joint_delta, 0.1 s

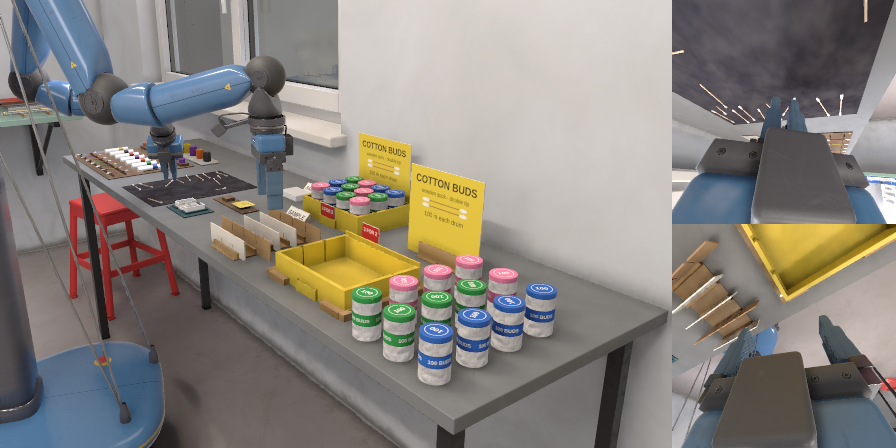R joints 26 16 89 0 -105 -26, 483 -416 162, 0 0 -100, 0 -100 0, 94. L joints -6 -20 103 -25 -82 -91, 319 283 45, 8 41 -91, -98 19 0, 13. Torso joints 736. Base. Camera 275 -1599 511, 26 91 -32, 96 -28 -1

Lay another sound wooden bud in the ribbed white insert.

R500501499500500500500 L611483500508586356500 B500500500
